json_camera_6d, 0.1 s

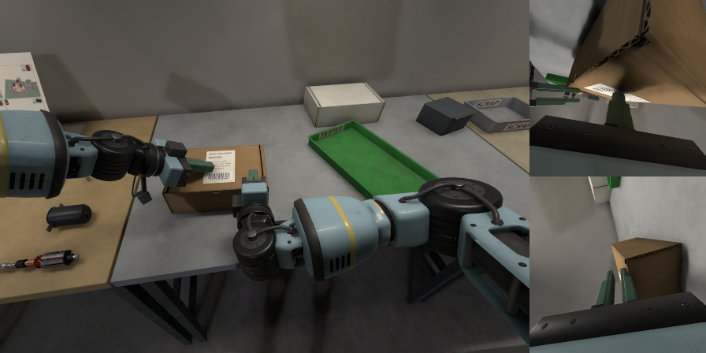R -26 3 555, -7 -57 82, 2 82 58, 12. L -140 -24 582, 68 7 73, -55 -60 57, 0. Base. Head -5 46. Camera 499, 0 -69 -72
{"right": {"position": [-0.026, 0.003, 0.555], "rotation": [0.997, -0.055, 0.050, 0.016, 0.817, 0.576], "gripper": 0.012}, "left": {"position": [-0.140, -0.024, 0.582], "rotation": [-0.479, 0.793, 0.375, -0.554, -0.605, 0.572], "gripper": 0.000}, "base": [0.000, 0.000, 0.000], "head": [-0.088, 0.804]}

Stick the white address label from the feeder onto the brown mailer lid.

{"right": {"position": [-0.026, 0.006, 0.560], "rotation": [0.997, -0.056, 0.046, 0.021, 0.826, 0.564], "gripper": 0.014}, "left": {"position": [-0.142, -0.038, 0.604], "rotation": [-0.485, 0.795, 0.364, -0.554, -0.601, 0.576], "gripper": 0.000}, "base": [0.000, 0.000, 0.000], "head": [-0.087, 0.804]}
